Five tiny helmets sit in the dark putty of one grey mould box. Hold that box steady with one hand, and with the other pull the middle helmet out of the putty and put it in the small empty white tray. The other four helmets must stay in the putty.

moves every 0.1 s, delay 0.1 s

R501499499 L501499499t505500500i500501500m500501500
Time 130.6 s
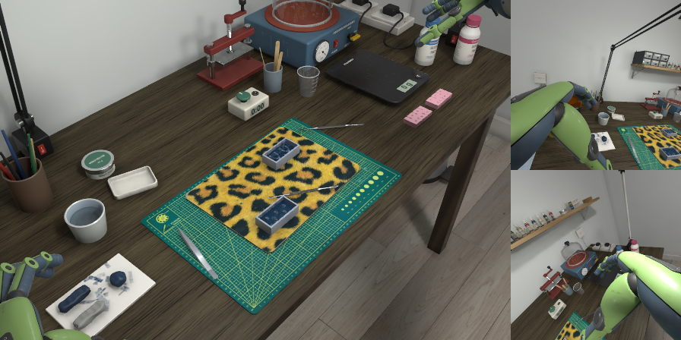C542 R575606459427564523536507593118t515472641i523610644m506610644e678547362 L456619325521568570576533445118t515527641i523390644m506390644e538548235

Lt505495502i500513501m500518500
Lt501496501i502518503
Lt496496501i506519502m502512502
Lt496496501i505517501m500517498
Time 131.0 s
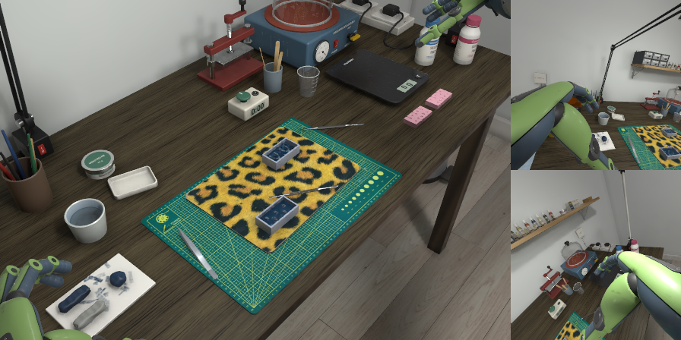C542 R575606459427564523536507593118t515472641i523610644m506610644e678547362 L456619325521568570576533445103t518523642i525405646m506406644e538548235

Lt498496501i503516500m499517497
Lt499496502i500514500m498517497
Lt500496502i498513500m499516495
Lt500496501i497512499m499516494
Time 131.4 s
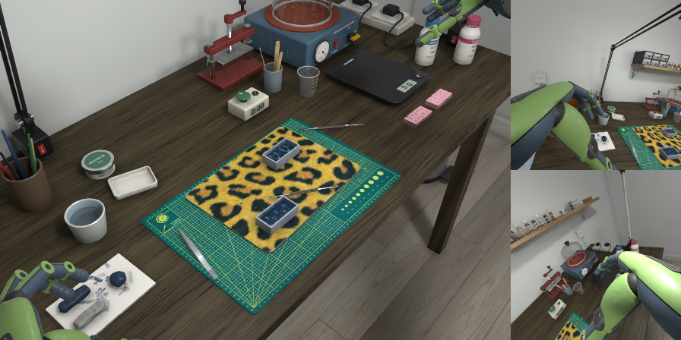C542 R574606459427564523536507593118t515472641i523610644m506610644e678547362 L456619325521568570576533445078t515519644i529426646m505426641e538548235

Lt500496501i497512499m500515494
Lt500496500i498512498m500514492
Lt501496499i498512498m500514492
Lt501494499i498512497m500513491
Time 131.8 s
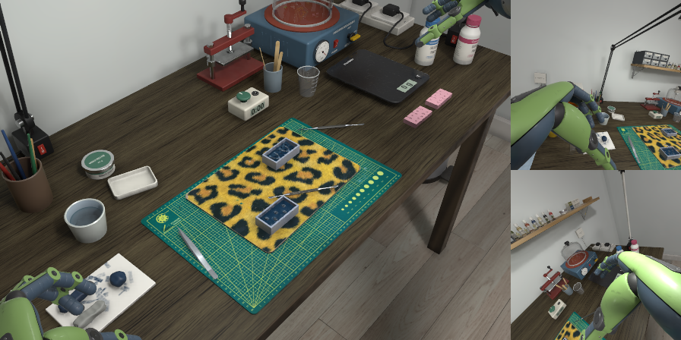C542 R575606459427564523536507593118t515472641i523610644m506610644e678547362 L456619325521568570576533445055t515515645i525442645m505447631e538548235

Lt501490501i498511498m500512491
Lt502486502m500511490
Lt502485501i499503499m500510489
Lt502484501m500509489
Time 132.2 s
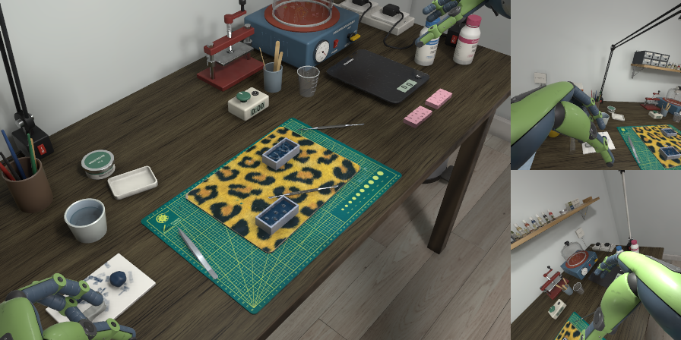C542 R575606459427564523536507593118t515472641i523610644m506610644e678547362 L456619325521568570576533445028t517502645i523454642m505463619e538548235

Lt502482501m500509488
L501498500t502481501m500508488
Lt502486500m500507488
Lt501492500m500506488
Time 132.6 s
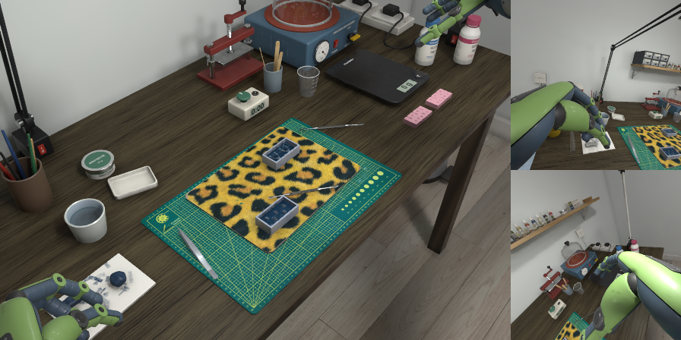C542 R575606459427564523536507593118t515472641i523610644m506610644e678547362 L456619325521568570576533445000t520479647i522454642m505475603e538548235

L501499499m500504489
Lm500501491
Lm500499493
Lm500498495
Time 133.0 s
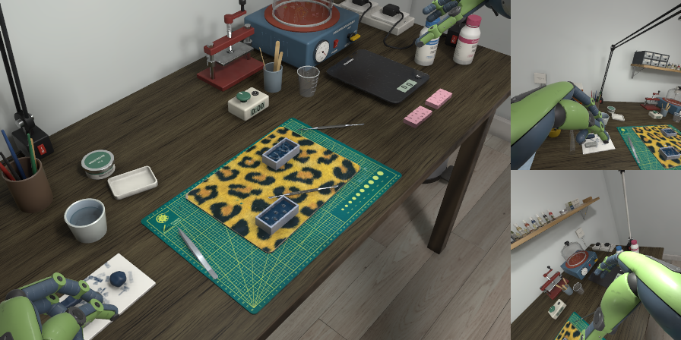C542 R575606459427564523536507593118t515472641i523610644m506610644e678547362 L456618325521568570576533445000t521474647i522454642m505479589e538548235

Lm500498495
Re495498495
hold
Re491496492
Re491496492
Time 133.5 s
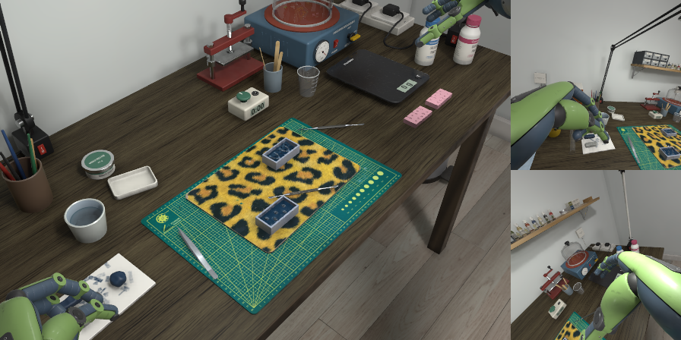C542 R575606459427564523536507593118t515472641i523610644m506610644e677547361 L456618325521568570576533445000t521474647i522454642m505477583e538548235

hold
Re491496492
Re491496492
Re489496491
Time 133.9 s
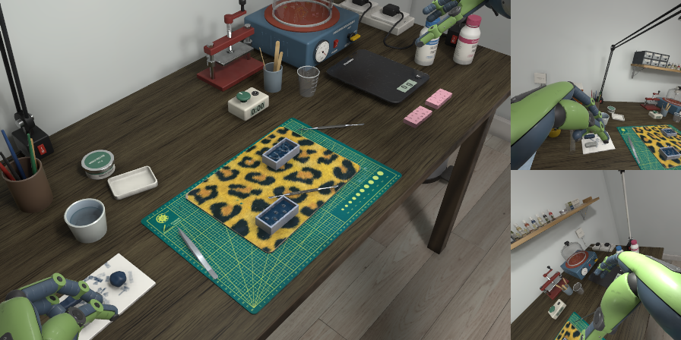C542 R574606459427564523536507593118t515472641i523610644m506610644e675545359 L456618325521568570576533445000t521474647i522454642m505477583e538548235

Re490497492
Re490497492
Re490497492
Re489496492
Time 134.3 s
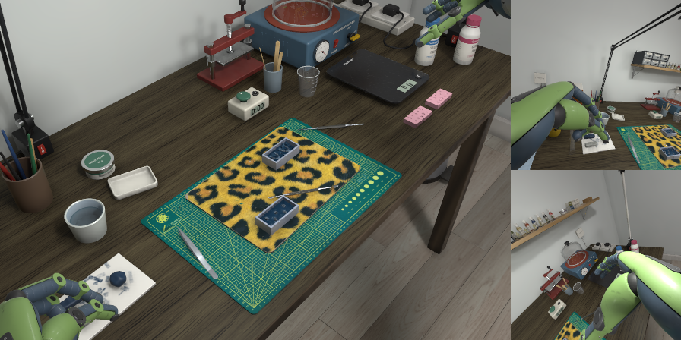C542 R575606459427564523536507593118t515472641i523610644m506610644e671544356 L456619325521568570576533445000t521474647i522454642m505477583e538548235

Re489497491
Re488497491
Re488497491
Re487497491
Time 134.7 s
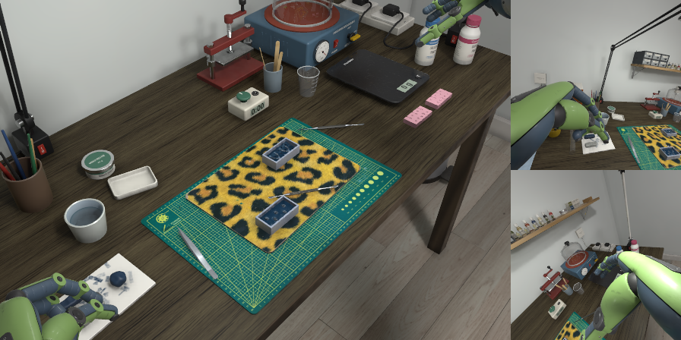C542 R575606459427564523536507593118t515472641i523610644m506610644e668543353 L456619325521568570576533445000t521474647i522454642m505477583e538548235

Re487497491
Re487498491
Re487498492
Re487498492
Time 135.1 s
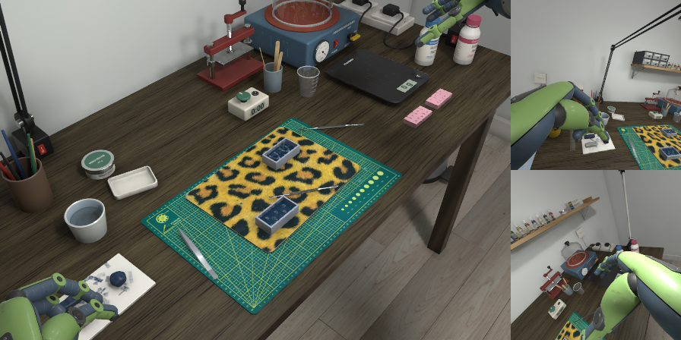C542 R574606459427564523536507593118t515472641i523610644m506610644e664542350 L456618325521568570576533445000t521474647i522454642m505477583e538548235

Re487498492
hold
Re489499493
Re489499493
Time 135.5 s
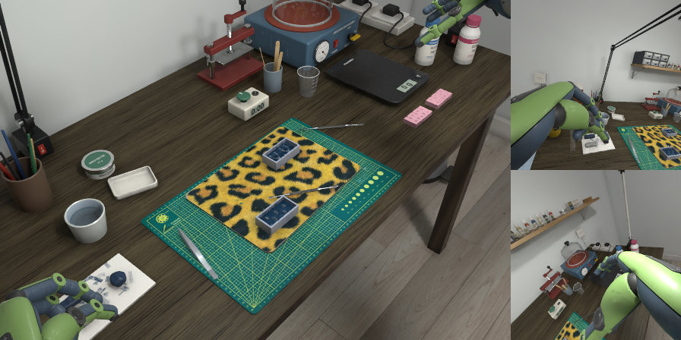C542 R574606459427564523536507593118t515472641i523610644m506610644e660541347 L456618325521568570576533445000t521474647i522454642m505477583e538548235

R501499500
Re489499494
hold
Re489499493
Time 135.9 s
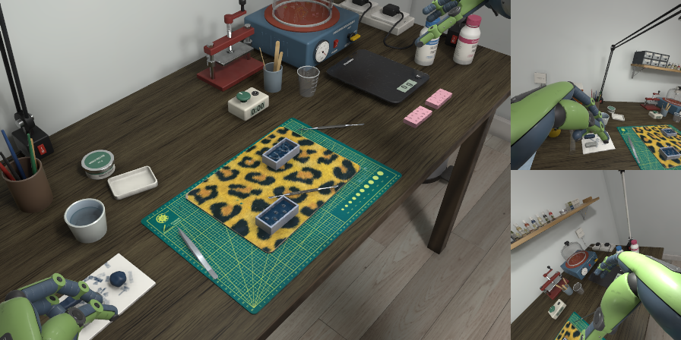C542 R575606459427564523536507593118t515472641i523610644m506610644e657541345 L456618325521568570576533445000t521474647i522454642m505477583e538548235

hold
Re490500494
hold
Re491500495
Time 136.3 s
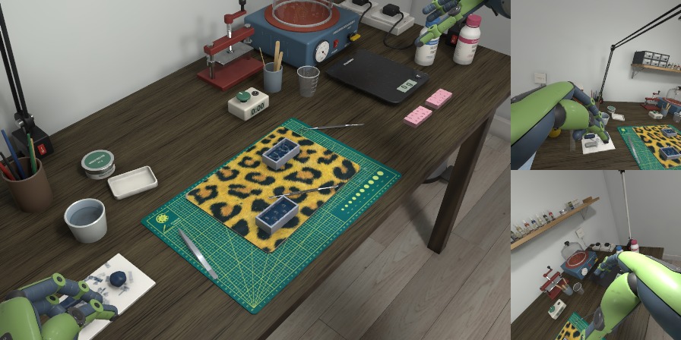C542 R574606459427564523536507593118t515472641i523610644m506610644e653541344 L456618325521568570576533445000t521474647i522454642m505477583e538548235

hold
Re491500495
hold
Re491500495
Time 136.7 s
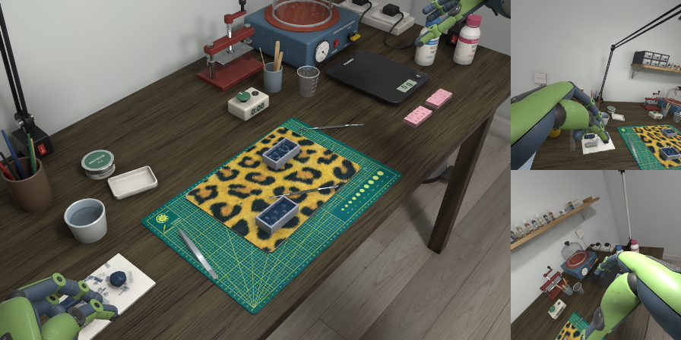C542 R574606459427564523536507593118t515472641i523610644m506610644e651541342 L456618325521568570576533445000t521474647i522454642m505477583e538548235

hold
Re492500496
hold
R497503497500498500500t500504502i500495500m500495500e497500501 L506502508497499499500
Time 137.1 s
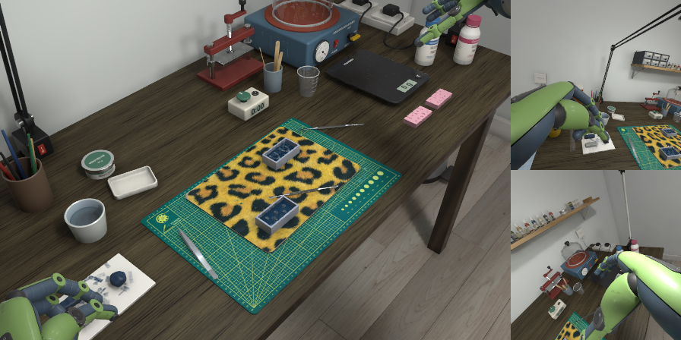C542 R574606459427564523536507593118t515472641i523610644m506610644e649541341 L456618325521568570576533445000t521474647i522454642m505477583e538548235

R490511493501493500500t500510502i500489500m500489500e509499511 L516508524491496496500
R483517490501488500500t500510501i500488500m500488500e517500521 L525513539485494494500
R481520489501487501500t500508503i500488500m500488500 L528515543483492493500
R482519489500487501500t500509502i500488500m500488500 L526514540484492494500
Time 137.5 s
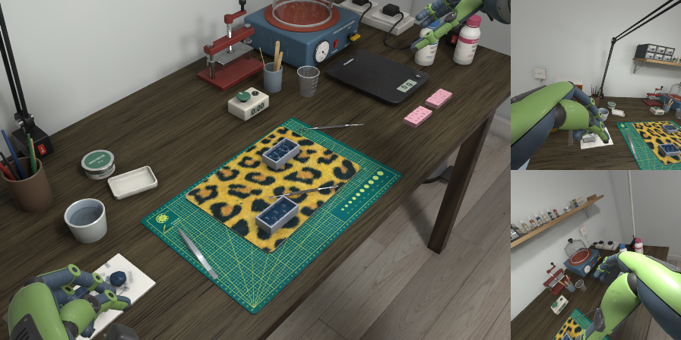C542 R571609457426564519530506595103t515482643i523600644m506600644e650541343 L460621331522572565579526445000t521474647i522454642m505477583e539548235

R484516490501489501500t500514501i500488500m500488500 L521512534486493495500
R487513491501491500500t500505498i500488500m500488500 L518509529488495496500
R489512493501492500500t500501498i500489500m500488500 L515507525490496496500
R489510493500493500500t500498496i500495500m500495500 L514507522491496496500
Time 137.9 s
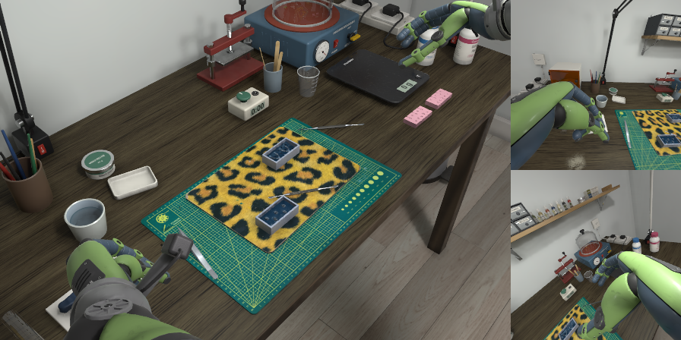C542 R565615453423564510517506598077t515492647i523584644m506585644e656541352 L468627343523581554585510448000t521474647i522454642m505477583e539547238

R489510493500492500500t500505499i500496500m500496500 L514507522491495496500
R489511493500492500500t500509502 L514508523490495496500
R488512492501491501500t500511502 L515509525490495496500
R487513492501492501500t500511502 L515510525489495496500
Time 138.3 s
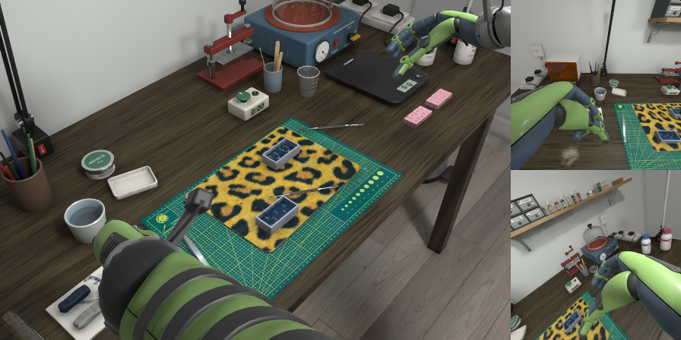C542 R561619450423564503508505599067t515494644i523577644m506577644e660542358 L472630350525585546587501451000t521474647i522454642m505477583e535548241

R485515491501490501500t500507502i500493499m500496499 L517511529487494495500e486502529
R481518489500488500500t500501500i500500499m500499500 L519513534484492494500e485502540
R478522487500485500500t500505501i500498500m500499500 L523516540481491493500e484504551
R476523486501484500500t500501499i500504500m500502500 L524518543479490492500
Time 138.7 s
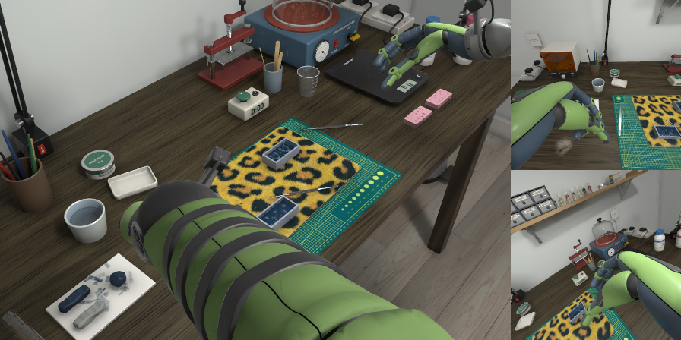C542 R556624447423563495497505600054t515505646i523573643m506574643e663545367 L478634359528589535590488458000t521474647i522454642m505477583e530549250

R475523486501484501500e514522552 L524518542479490492500
R473523485501484501500i500502500e510524553 L523518541480490492500
R474524485501484500500t500499500 L523518538483488493500
R474524485501484500500 L523518536488484495500
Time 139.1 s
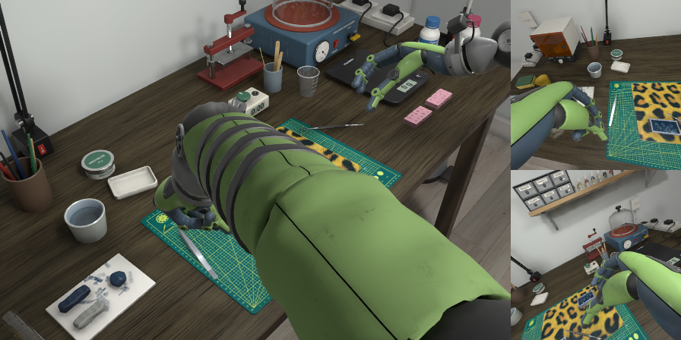C542 R548632442425563481479504598055t515506646i523576643m506576643e667551384 L486640373534593516592471473000t521474647i522454642m505477583e524552270

R474523485501484500500 L523517533493480498500
R474523485501484501500 L522517531496477499500
R474523485501484501500 L521517530496476500500
R474524485501484501500 L520517529496476499500
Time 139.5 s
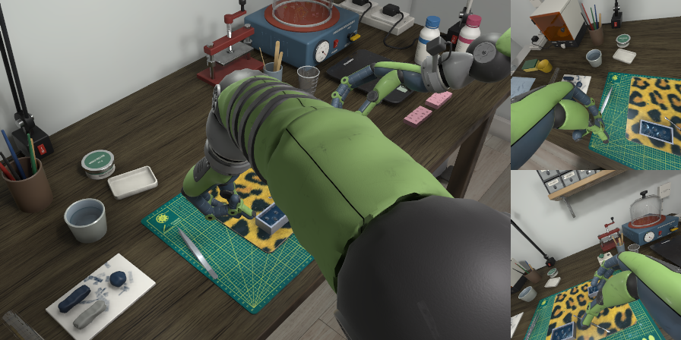C542 R539640436430564468461503592056t515505646i523576643m506576643e667559399 L494646384535593513594465496000t521474647i522454642m505477583e525556287

R474524485501484500500 L520517528496476499500
R473523485501484500500 L519516526496476499500
R474524485501484500500 L518516525496477500500
R474524485501484501500 L517516524496477500500
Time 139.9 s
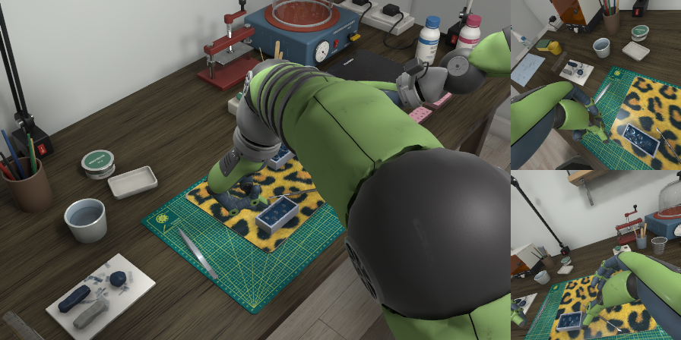C542 R532647432436564458446502584056t515505646i523576643m506576643e663570413 L499652393533593517591464521000t521474647i522454642m505477583e528560301

R475526484501485501500 L517516523496477499500
R476527483501487501500 L516515521496476499500
R478529482501491500500 L515514520496476499500
R480531482 L514514519496476500500
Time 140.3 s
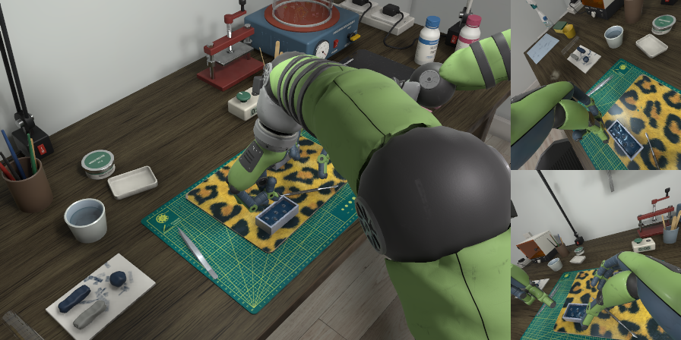C542 R523657425445564446430500572056t515505646i523576643m506576643e657583425 L505658403527594522580465549000t521474647i522454642m505477583e532566314

R484526485 L511512515497481500500
R490516490 L507507509498488500500
hold
hold
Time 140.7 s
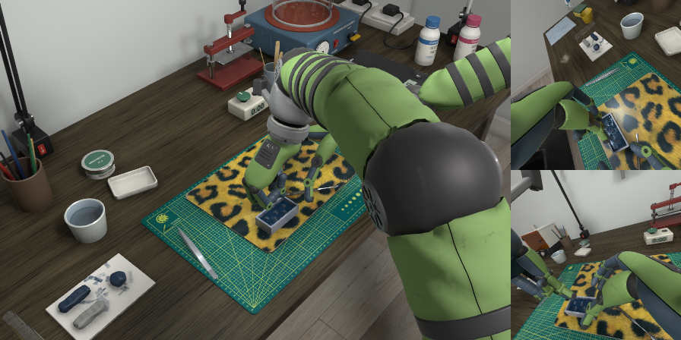C542 R517667421447564444427500569056t515505646i523576643m506576643e650588429 L509662409522595523566468568000t521474647i522454642m505477583e536573323

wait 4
R500498498 L500499498
hold
hold
hold
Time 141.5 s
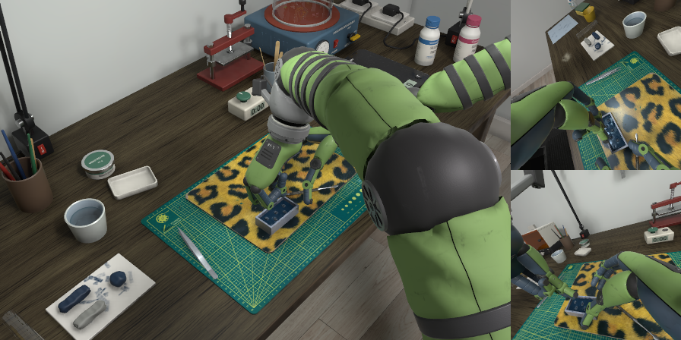C542 R517667420447564444428500569056t515505646i523576643m506576643e650588429 L509662409522595524565468569000t521474647i522454642m505477583e536573324

R499503497
R497509496
R496513495
R495515495
R496515495
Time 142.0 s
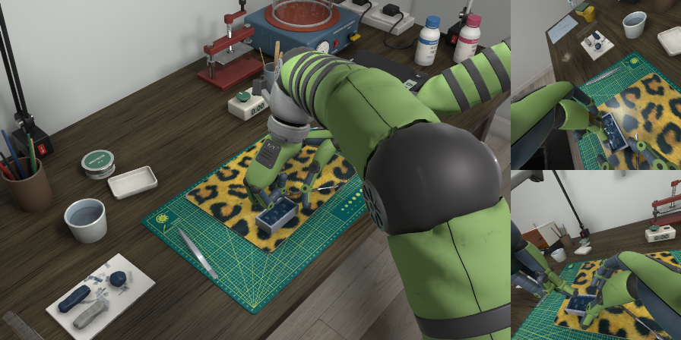C542 R516669419447564444428500569056t515505646i523576643m506576643e648589430 L509662409522595524565468569000t521474647i522454642m505477583e536573324

R496514495
R497509496
hold
hold
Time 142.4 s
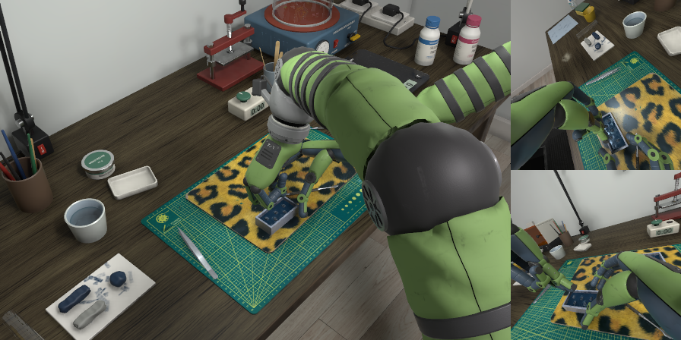C542 R515674418447564444428500569056t515505646i523576643m506576643e646592431 L509662409522595524565468569000t521474647i522454642m505477583e536573324

hold
Rt500503500i500498500m500498500
Rt500505500i500496500m500495500
Rt500505500i500496500
Rt500505500i500496500m500496500
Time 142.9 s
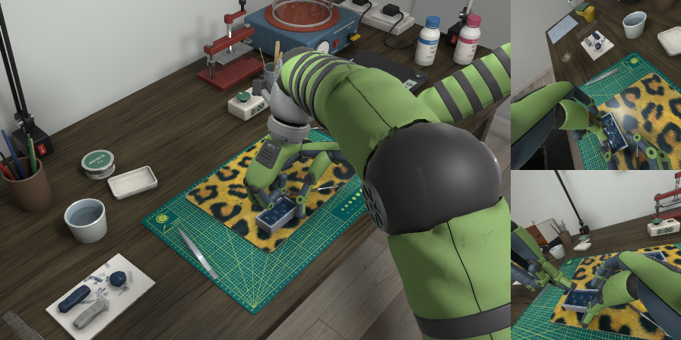C542 R514674418447564444428500569053t515507646i523575643m506575643e646593431 L509662409522595524565468569000t521474647i522454642m505477583e536573324

Rt500505500i500496500m500496500
Rt500505500i500496500m500496500
Rt499499500i500496500m500501500
Rt499504501i500499500m500499500
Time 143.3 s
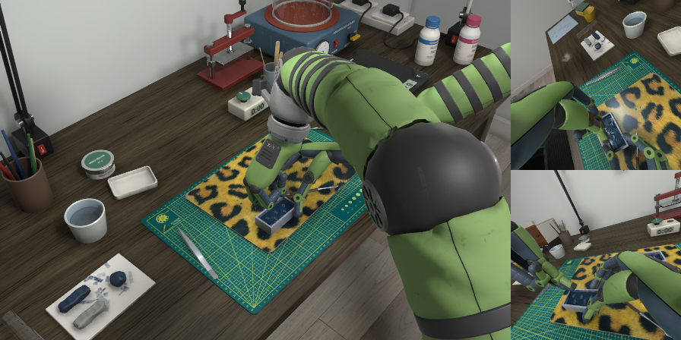C542 R514674418447564444428500569041t515514646i523570643m506571644e646592431 L509662409522595524565468569000t521474647i522454642m505477583e536573324

Rt500512501i499495499m500496499
Rt501520501i499491497m500493498
Rt501520501i499489497
R500500499t501519500i499490497m500491497
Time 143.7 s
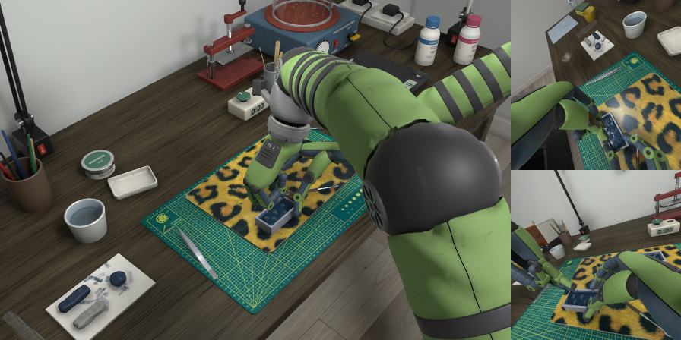C542 R514674418447564445428500569038t515516647i523568644m506571644e646592431 L509662409522595524565468569000t521474647i522454642m505477583e536573324

Rm500490497
Rt501518500
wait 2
L499507500500499500500
L498516502500498500500
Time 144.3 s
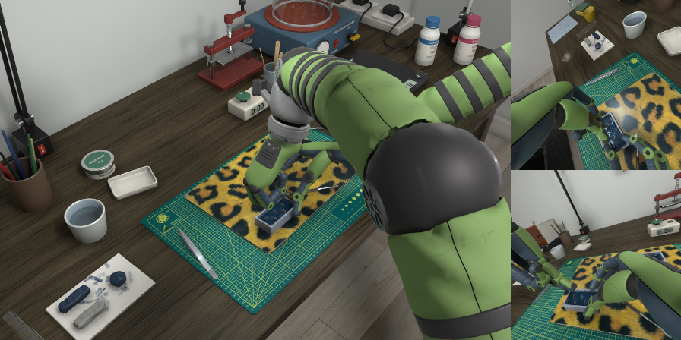C542 R514674418447564445428500569035t515518647i523566643m506571644e646593431 L509662409522595524565468569000t521474647i522454642m505477583e536573324

L498523503500497500500
L498523503
L499517502501498500500
L499511500
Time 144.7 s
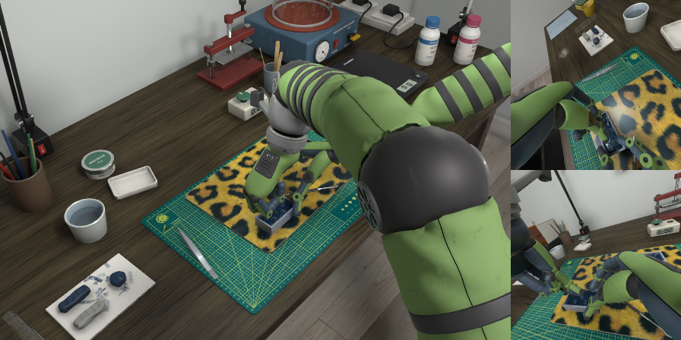C542 R514674418447564445428500569035t515518647i523566643m506571644e646593431 L508670410521595524563468571000t521474647i522454642m505477583e535576326

L500505499
L500503498
L500502499
L500502499
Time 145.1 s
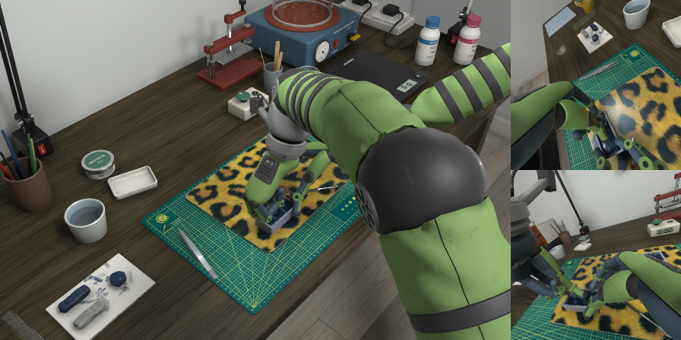C542 R514674418447564445428500569035t515518647i523566643m506571644e646593431 L508672411521595525563468571000t521474647i522454642m505477583e535577327

hold
L500501499
L500500499
hold
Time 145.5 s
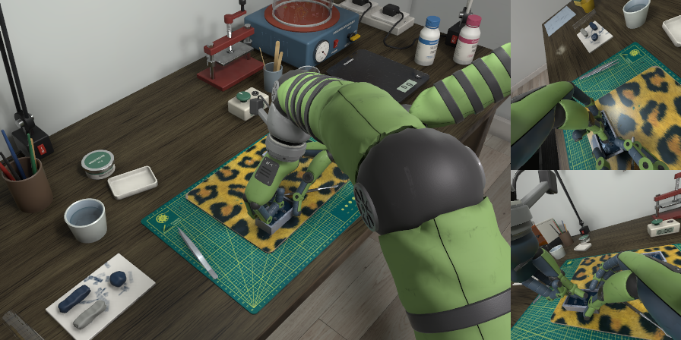C542 R514674418447564445428500569035t515518647i523566643m506571644e646593431 L508673411521595525563468571000t521474647i522454642m505477583e535577327

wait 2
L501500500
hold
L502500501
L502500501
L503500501i500500501
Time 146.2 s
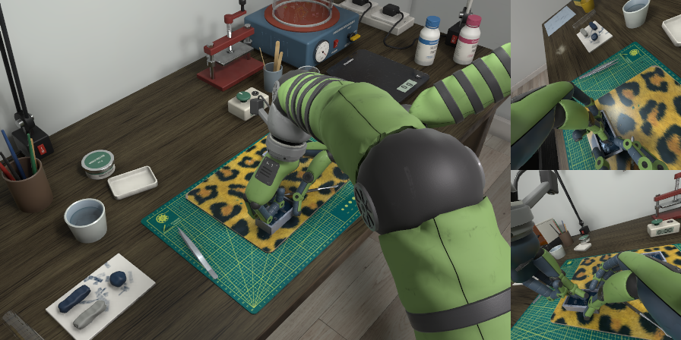C542 R514674418447564445428500569035t515518647i523566643m506571644e646593431 L508673411521595525563468571000t521474647i522454642m505477583e535578328

L502500501
L502499501i500499502
L502500501i500499501
Rt502518500i498492498
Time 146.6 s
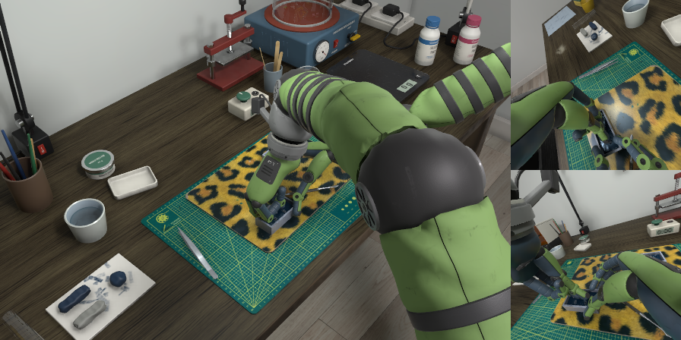C542 R514674418447564445428500569035t515518647i523566643m506571644e646593431 L509673412521595525563468571000t521474647i522454643m505477583e536578328

Li500499499
L502500501i500500498
Li500500498
Li500502498
L502499500i500504499
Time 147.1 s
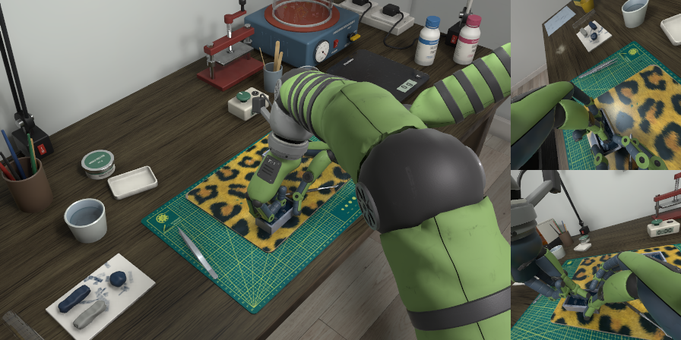C542 R514674418447564445428500569035t515518647i523567643m506571644e646593431 L509673412521595525563468571000t521474647i523453641m505477583e536578328

Li499505500
Li498507500
Li498508500
Li498507499
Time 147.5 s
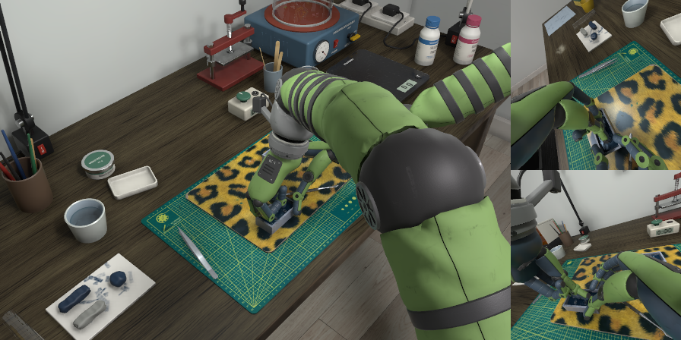C542 R515674418447564445428500569035t515518647i523566643m506571644e646593432 L509673412521595525563468571000t521474647i523454643m505477583e536578329

Li499502499
Li501497499
Li501496500
L499499498i501497500
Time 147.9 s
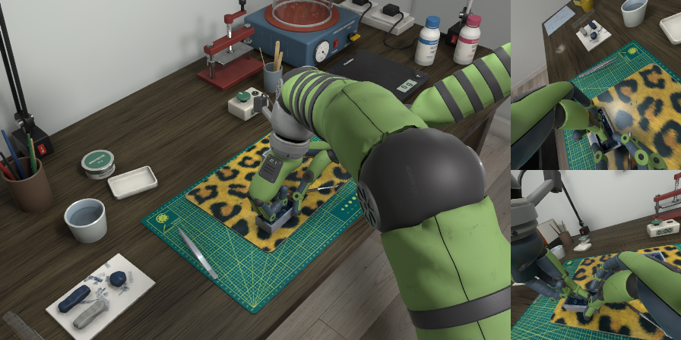C542 R514674418447564445428500569035t515518647i523567643m506571644e646593432 L510673412521595525563468571000t520474647i521458642m505477583e536578329

L498499498
L497499498
L497499499
L497499499
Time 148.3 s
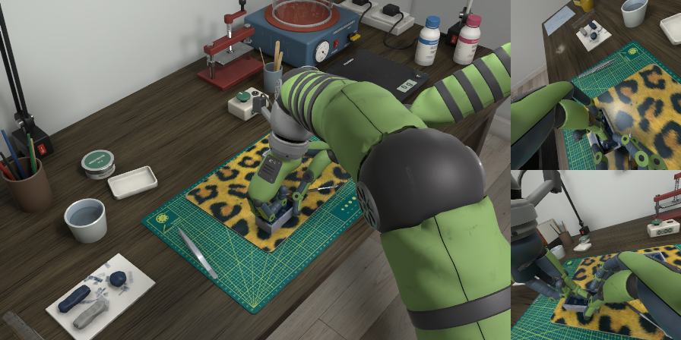C542 R514674418447564445428500569035t515518647i523567643m506571644e646593431 L509673412521595525563468571000t521474647i522455642m505477583e536578328

L497499499
hold
hold
hold
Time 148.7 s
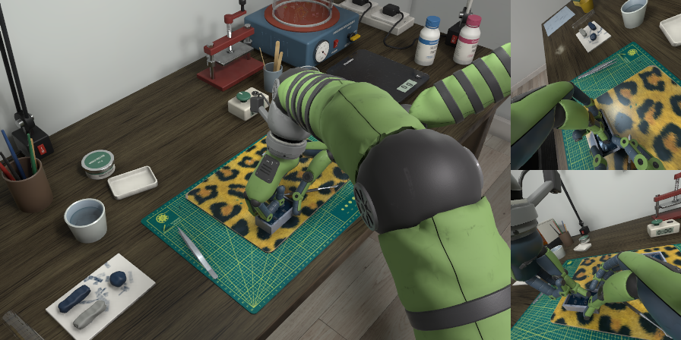C542 R514674418447564445428500569035t515518647i523567643m506571644e646593431 L508673412521595525563468571000t521474647i522455642m505477583e535579329

L500494499
L500488499500501500500
L499483498500508501500
L497482497500516503500
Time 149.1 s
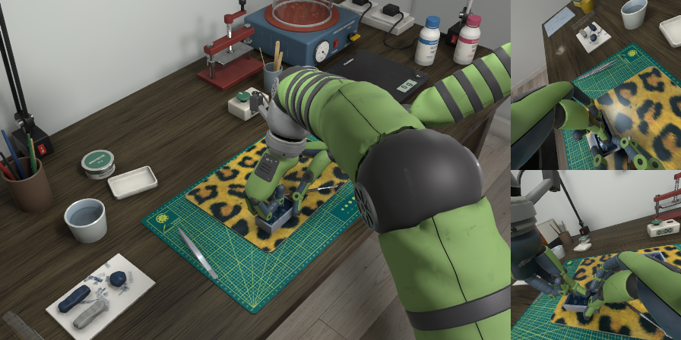C542 R514674418447564445428500569035t515518647i523567643m506571644e646593431 L508672412521595525563468571000t521474647i522455642m505477583e535578328

L496483496500522505500e499488489
L496483495500524506500e499487487
L496484495499524506500
L496485495500524506500
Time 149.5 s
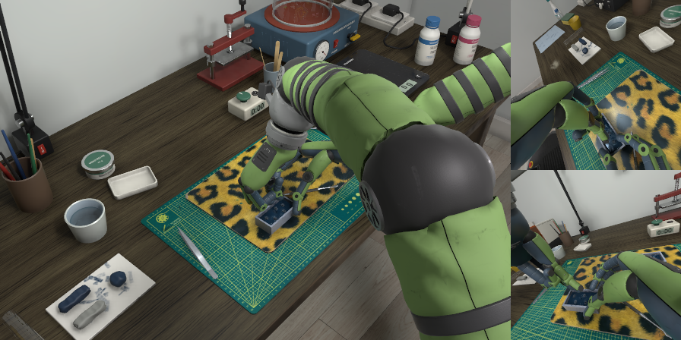C542 R514674418447564445428500569035t515518647i523567643m506571644e646593432 L507666411522596520577471556000t521474647i522455642m505477583e536574325

L496485496500524506500
L496485496500524506500
L496487495500524506500
L496488495500524506500
